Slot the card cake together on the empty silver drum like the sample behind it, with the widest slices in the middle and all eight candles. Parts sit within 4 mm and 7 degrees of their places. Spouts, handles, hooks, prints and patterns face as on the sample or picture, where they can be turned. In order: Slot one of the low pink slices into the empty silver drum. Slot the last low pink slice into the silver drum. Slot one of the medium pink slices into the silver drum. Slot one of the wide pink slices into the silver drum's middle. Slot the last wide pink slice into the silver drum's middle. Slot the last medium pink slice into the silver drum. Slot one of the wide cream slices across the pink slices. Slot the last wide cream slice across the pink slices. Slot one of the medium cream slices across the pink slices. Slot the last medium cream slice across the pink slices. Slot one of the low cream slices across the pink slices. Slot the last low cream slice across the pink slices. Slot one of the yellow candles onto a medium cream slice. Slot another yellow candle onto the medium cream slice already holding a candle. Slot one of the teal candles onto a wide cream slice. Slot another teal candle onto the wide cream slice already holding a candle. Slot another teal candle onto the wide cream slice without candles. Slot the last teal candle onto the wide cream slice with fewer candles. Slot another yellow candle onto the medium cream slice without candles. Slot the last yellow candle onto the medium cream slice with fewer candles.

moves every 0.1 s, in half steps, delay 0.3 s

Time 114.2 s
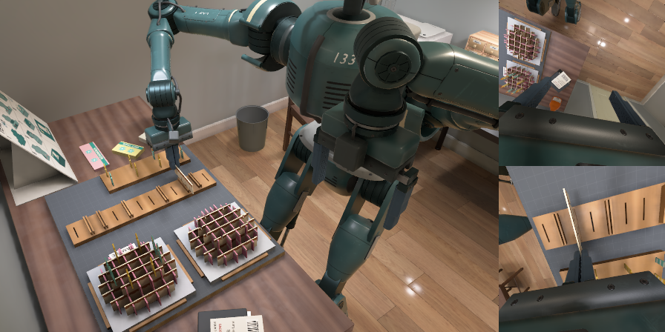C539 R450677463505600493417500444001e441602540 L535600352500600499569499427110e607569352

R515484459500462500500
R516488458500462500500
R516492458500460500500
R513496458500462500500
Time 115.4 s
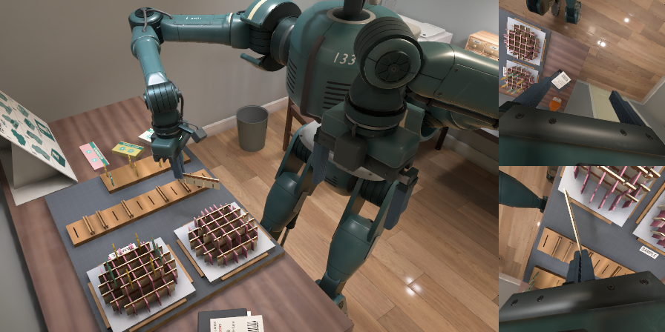C539 R458666439508600499478500402001e433600512 L535600352500600499569499427110e607569352

R514502457500462500500
R514502457500460500500
R514502457498460499500
R514504457498462499500
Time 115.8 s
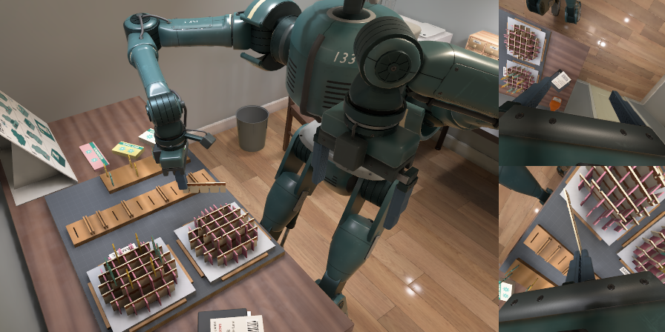C539 R461667430508600501507501400001e433599500 L535600352500600499569499427110e607569352

R514504457500462500500
R512508460500464500500
R508514469500472500500
R505514482500480500500
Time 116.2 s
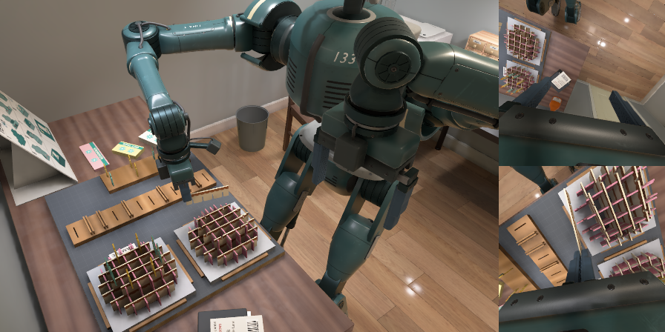C539 R464668420508600503536500407001e435600489 L535601352500600499569499427110e608569352

R503508492
hold
hold
R500500500
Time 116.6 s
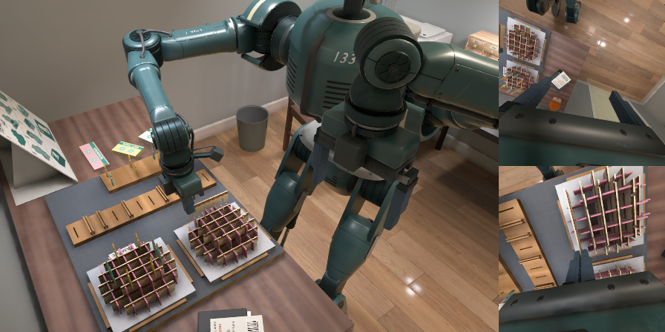C539 R466670413507600505556500417001e437602480 L535601352500600499569499427110e608569352

R500504500
R500506500
R500508500498498499500
R500510500
R500512500500500500500
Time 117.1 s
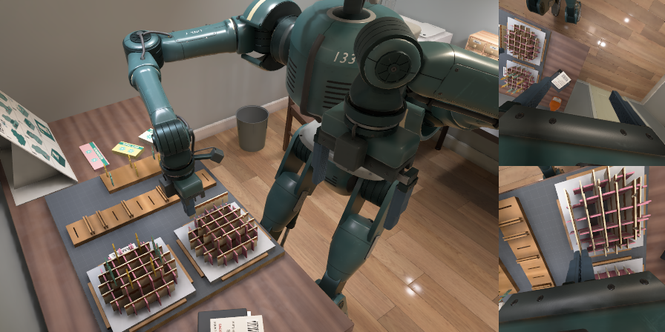C539 R466671413507600505556500417001e437602480 L535600352500600499569499427110e608569352

R500512500
R500512500
R500512500
R500512500
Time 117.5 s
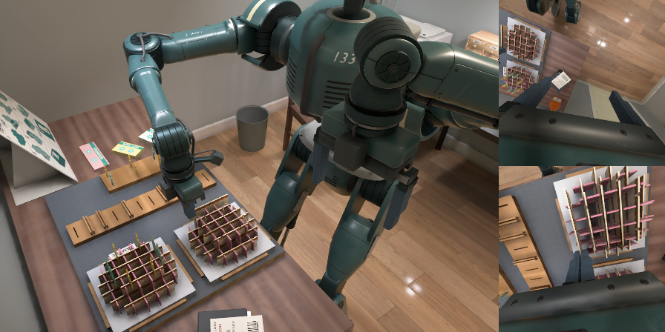C539 R466673413508600505557500418001e437603480 L535600352500600499569499427110e608569352

R500512500
R500510500
R500512500
R500512500
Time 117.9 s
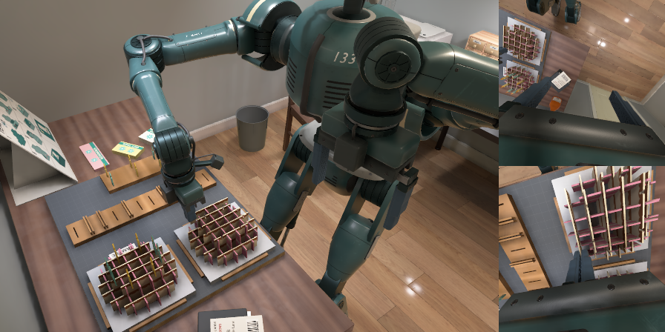C539 R466675413508600505557500418001e437605480 L535600352500600499569499427110e608569352

R500512500
R500512500499500502500
R500512500
R500512500499500502500
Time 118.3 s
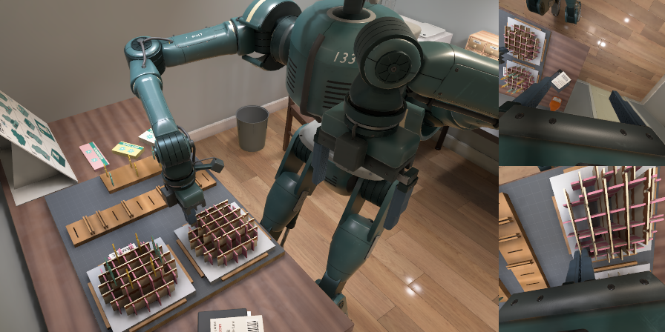C539 R466678413508600505557500418001e437606480 L535600352500600499569499427110e608569352

R500512500
R500512500499500502500
R500512500
R500508500
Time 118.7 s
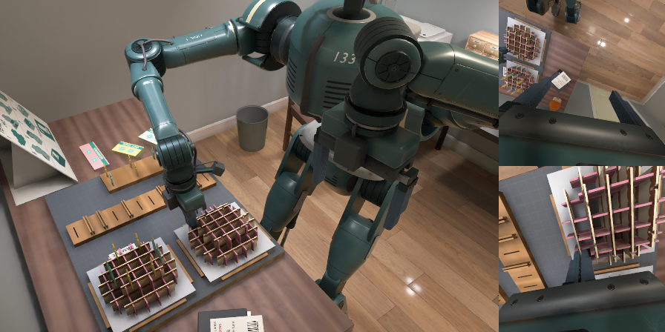C539 R466680413507600504557500418001e438607480 L535600352500600499569499427110e608569352

hold
hold
R500500500
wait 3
R500500500500500500511
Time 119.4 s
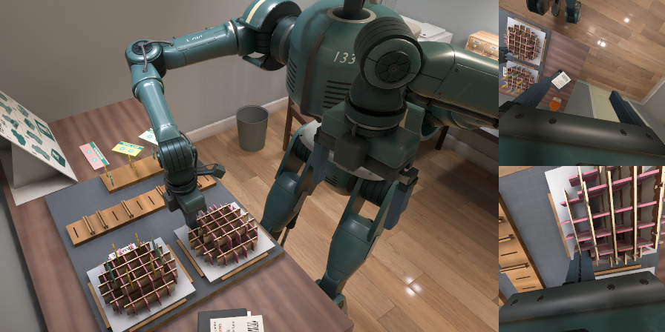C539 R466682413506600504557500418001e438608479 L535601352500600499569499427110e608569352

hold
hold
hold
R500496500
R498484499
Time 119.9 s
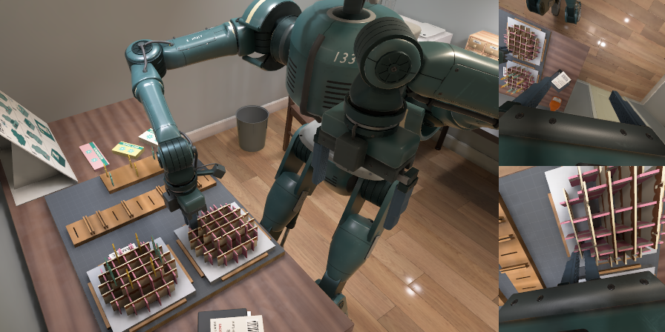C539 R466682413506600504557500418012e438608479 L535600352500600499569499427110e608569352

R498464499
R499438502
R499422504499502502500
R496424509499510502500
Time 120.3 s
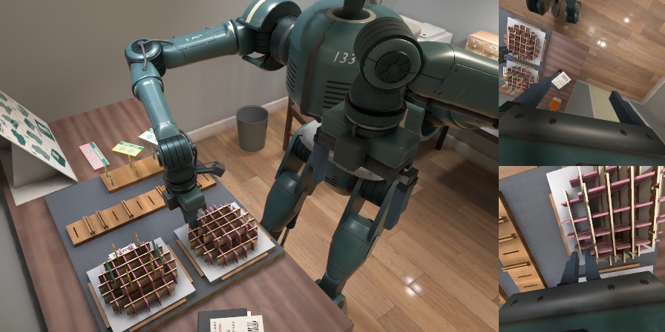C539 R466679413506600504557500418012e438607479 L535600352500600499569499427110e608569352

R491436518500520500500
R483460534502530501500
R477482547502536501500
R474496555502538501500
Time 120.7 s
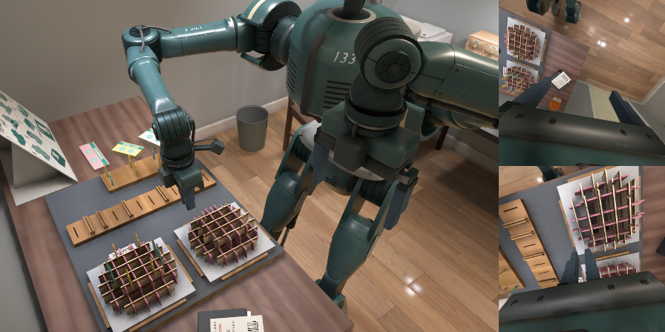C539 R466664415506600503552500415012e436600482 L535600352500600499569499427110e607569352

R473504556501540503500
R474506555501540503500
R474506555499538502500
R473506556500538500500e500496567
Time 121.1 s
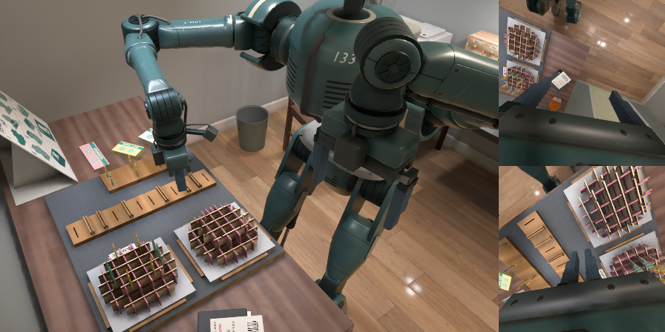C539 R461660425506600502528501404012e434597493 L535600352500600499569499427110e608569352

R473508556502538501500
R474506555501538503500
R474506555501538503500
R474506555502538501500
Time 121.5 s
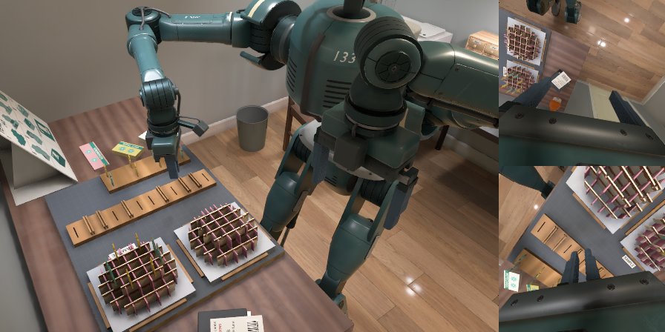C539 R455661437505600501499501400012e433597507 L535600352500600499569499427110e608569352

R474506555502538501500
R474506555501540503500
R474504555501540503500
R473506556502538501500
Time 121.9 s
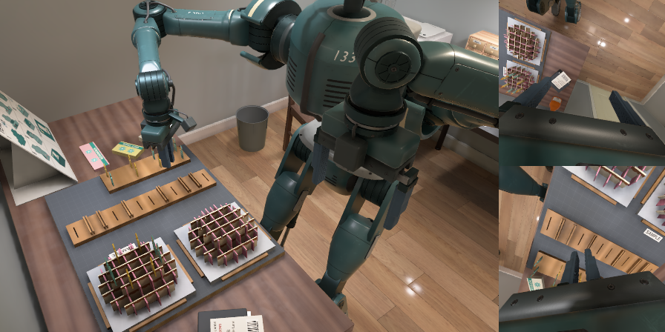C539 R449663449504600500470501405012e435598521 L535601352500600499569499427110e608568352

R473506556502538501500
R474506555501538503500
R475510553501538503500
R477524547501538503500
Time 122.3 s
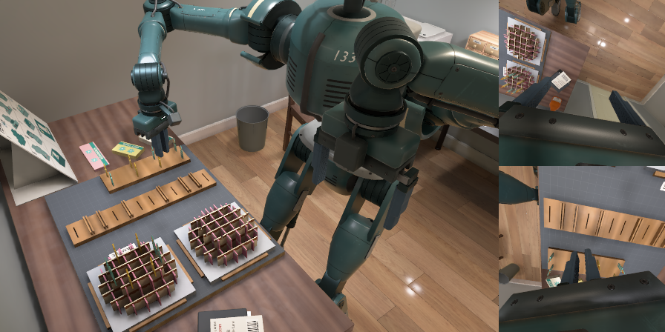C539 R443664461502600500443501418012e439599534 L535600352500600499569500427110e608568352

R480536537501534503500
R487548523500524500500
R495552511500512500500
R498546503
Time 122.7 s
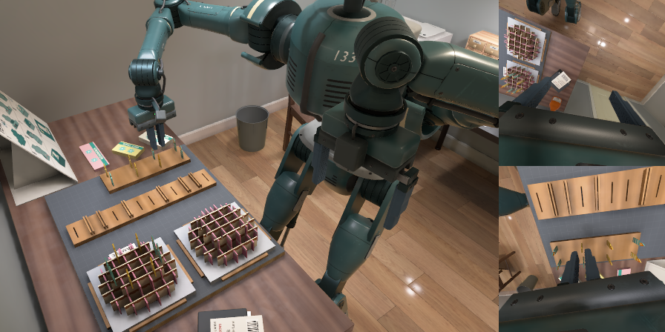C539 R438667472500600500422500437012e444599545 L535600352500600499569499427110e608568352

R500534500
R501518498
hold
hold
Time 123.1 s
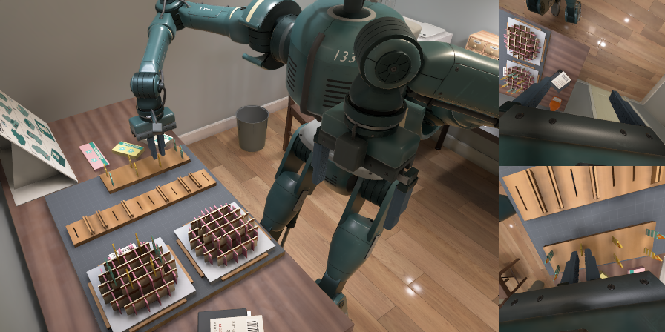C539 R437678474500600500417500444012e445601546 L535600352500600499569499427110e608568352

R500498500500500500488
hold
hold
hold
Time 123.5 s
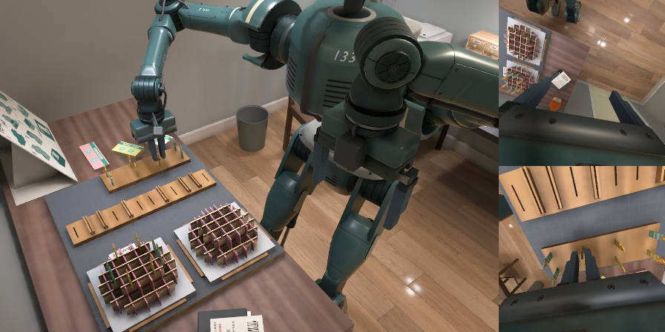C539 R437679474500600500417500444012e445602546 L535600352500600499569499427110e608568352

hold
R500490500
R500476500
R502460497
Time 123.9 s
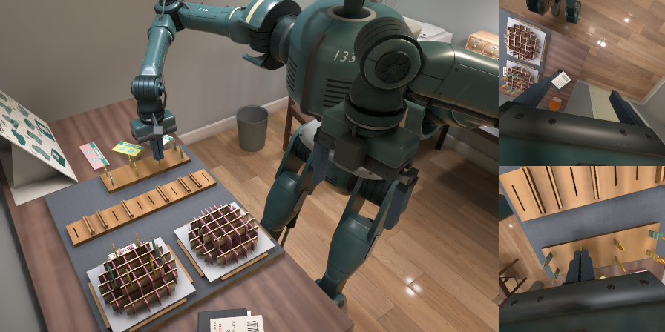C539 R437679474500600500417500444001e445602546 L535600352500600499569499427110e608568352

R508446491
R522442474
R541448452e476486460 Le499500502
R555460433
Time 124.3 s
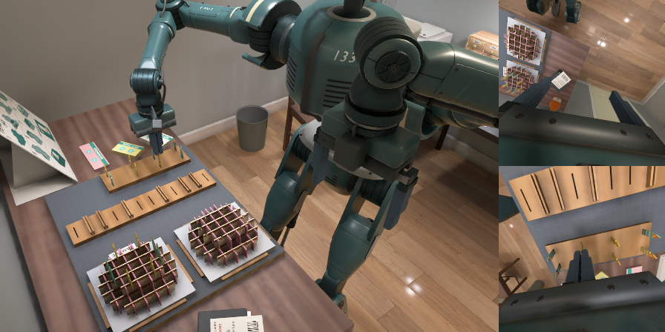C539 R437672473500600500417500444001e445601546 L535600352500600499569499427110e608568352

R561472425
R567482419
R570488419
R568490418e476490391
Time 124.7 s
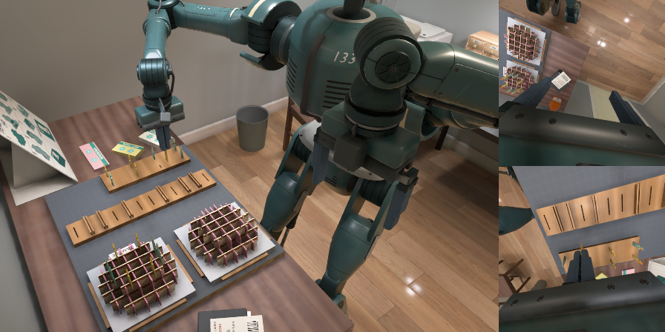C539 R446662462500600500417500444001e441598539 L535601352500600499569499427110e608569352

R568492418e483486391
R568490418
R568490418
R566488417
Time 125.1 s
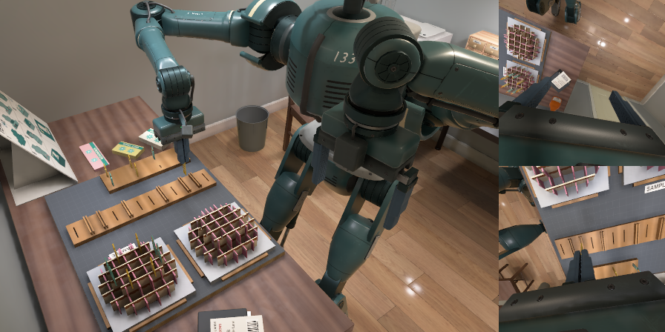C539 R461659444500600500417500444001e434597517 L535600352500600499569499427110e608568352

R567490419
R567490419
R568492418
R566498421
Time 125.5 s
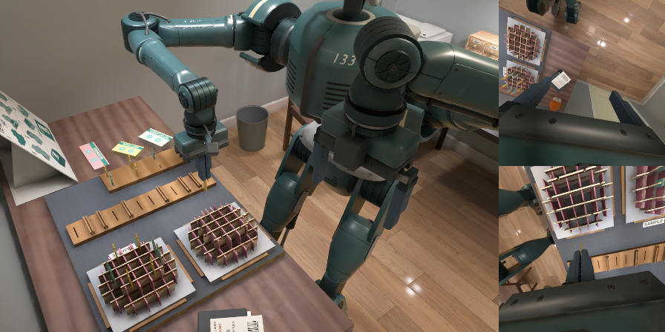C539 R476657427500600501417500444001e434595492 L535600352500600499569499427110e607569352

R561504428
R545512446
R525520469
R508518488
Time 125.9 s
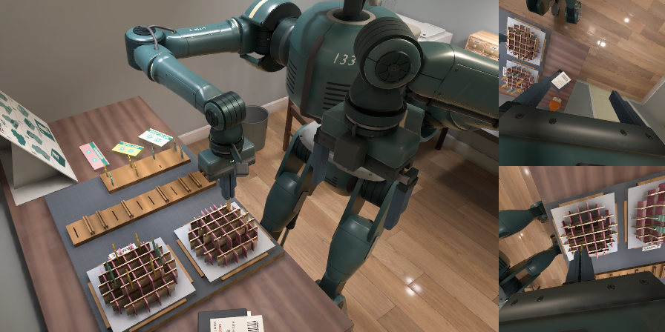C539 R491656409500600501417500444001e442595469 L535600352500600499569499427110e607569352

R502510497501500498500
R500502500
hold
hold
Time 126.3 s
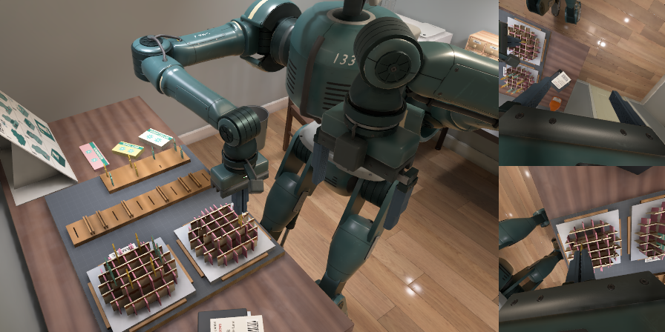C539 R496659403500600500417500444001e447597460 L535600352500600499569499427110e607569352

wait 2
R501504498502500501500
R501508498503498502500
R501510498
R498512499
